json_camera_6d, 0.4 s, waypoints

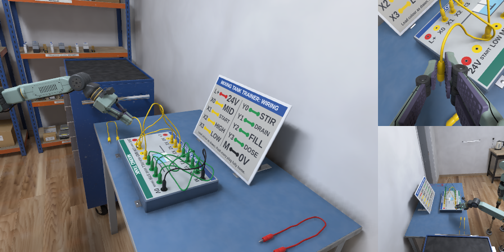R -262 -32 1041, 76 62 21, -33 64 -69, 11. Base. Camera 560, 6 -90 -43
{"arm": {"position": [-0.262, -0.032, 1.041], "rotation": [0.567, -0.453, -0.688, -0.329, 0.641, -0.693], "gripper": 0.011}, "base": [0.000, 0.000, 0.000]}

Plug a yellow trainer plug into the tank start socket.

{"arm": {"position": [-0.256, -0.008, 0.991], "rotation": [0.299, -0.815, -0.497, -0.156, 0.472, -0.868], "gripper": 0.000}, "base": [0.000, 0.000, 0.000]}
